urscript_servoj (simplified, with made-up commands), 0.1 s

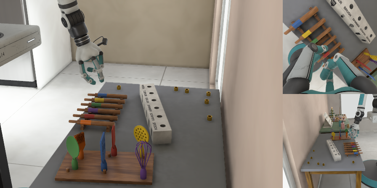R joints -43 25 140 -96 12 -138, 384 235 166, 34 4 -94, 10 -100 0, 37, tips 0 -22 147, -20 7 93, 17 23 147, -17 23 147, -37 -12 147. Torso joints 753. Base. Camera 851 -982 669, -21 89 -41, 97 23 0
servoj([-0.7569, 0.4365, 2.4435, -1.6804, 0.2116, -2.4011])
rq_move(195)
set_thumb([0.000, -0.022, 0.147])
set_index([-0.020, 0.007, 0.093])
set_middle([0.017, 0.023, 0.147])
set_ring([-0.017, 0.023, 0.147])
set_little([-0.037, -0.012, 0.147])
set_torso([0.753])
set_base([0.000, 0.000, 0.0000])

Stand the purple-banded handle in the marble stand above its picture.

servoj([-0.7590, 0.4202, 2.4460, -1.6165, 0.2108, -2.4644])
set_torso([0.728])
